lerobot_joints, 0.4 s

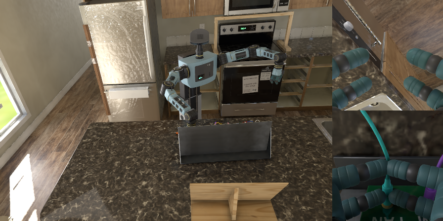R joints 96 56 -113 62 -78 75 124, 544 -453 62, 1 -1 -100, 50 87 0, 0, tips 19 -5 108, 19 5 107, -19 9 107, -19 -9 107. L joints 114 58 -107 76 101 -96 -53, 521 397 220, 0 -1 -100, -34 94 -1, 35, tips 19 26 110, 19 -26 110, -19 -25 110, -19 26 111. Torso joints 768. Base. Camera 1584 -1184 1146, -74 40 -54, 52 85 -8
{"right_j1.pos": 96.4, "right_j2.pos": 55.7, "right_j3.pos": -113.5, "right_j4.pos": 62.0, "right_j5.pos": -78.5, "right_j6.pos": 75.2, "right_j7.pos": 124.3, "right_grip.pos": 0, "right_thumb_x.pos": 18.6, "right_thumb_y.pos": -4.7, "right_thumb_z.pos": 108.4, "right_index_x.pos": 18.6, "right_index_y.pos": 5.5, "right_index_z.pos": 107.3, "right_middle_x.pos": -18.6, "right_middle_y.pos": 8.6, "right_middle_z.pos": 106.6, "right_ring_x.pos": -18.6, "right_ring_y.pos": -9.3, "right_ring_z.pos": 106.8, "left_j1.pos": 114.0, "left_j2.pos": 58.3, "left_j3.pos": -107.1, "left_j4.pos": 76.1, "left_j5.pos": 101.5, "left_j6.pos": -96.5, "left_j7.pos": -53.3, "left_grip.pos": 32, "left_thumb_x.pos": 18.6, "left_thumb_y.pos": 25.8, "left_thumb_z.pos": 110.1, "left_index_x.pos": 18.6, "left_index_y.pos": -25.6, "left_index_z.pos": 109.9, "left_middle_x.pos": -18.6, "left_middle_y.pos": -25.5, "left_middle_z.pos": 109.7, "left_ring_x.pos": -18.6, "left_ring_y.pos": 26.3, "left_ring_z.pos": 110.6, "t1.pos": 767.7, "forward.pos": 0.0, "left.pos": 0.0, "turn_left.pos": 0.0}

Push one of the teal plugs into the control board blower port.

{"right_j1.pos": 95.6, "right_j2.pos": 54.2, "right_j3.pos": -113.2, "right_j4.pos": 59.1, "right_j5.pos": -77.8, "right_j6.pos": 75.3, "right_j7.pos": 122.9, "right_grip.pos": 0, "right_thumb_x.pos": 18.6, "right_thumb_y.pos": 7.7, "right_thumb_z.pos": 96.8, "right_index_x.pos": 18.6, "right_index_y.pos": -12.5, "right_index_z.pos": 89.4, "right_middle_x.pos": -18.6, "right_middle_y.pos": -8.1, "right_middle_z.pos": 90.5, "right_ring_x.pos": -18.6, "right_ring_y.pos": 7.3, "right_ring_z.pos": 91.3, "left_j1.pos": 113.7, "left_j2.pos": 57.6, "left_j3.pos": -107.1, "left_j4.pos": 75.3, "left_j5.pos": 101.6, "left_j6.pos": -96.4, "left_j7.pos": -53.5, "left_grip.pos": 31, "left_thumb_x.pos": 18.6, "left_thumb_y.pos": 25.7, "left_thumb_z.pos": 110.9, "left_index_x.pos": 18.6, "left_index_y.pos": -25.0, "left_index_z.pos": 110.3, "left_middle_x.pos": -18.6, "left_middle_y.pos": -26.2, "left_middle_z.pos": 109.5, "left_ring_x.pos": -18.6, "left_ring_y.pos": 26.7, "left_ring_z.pos": 110.7, "t1.pos": 767.6, "forward.pos": 0.1, "left.pos": 0.0, "turn_left.pos": 0.0}
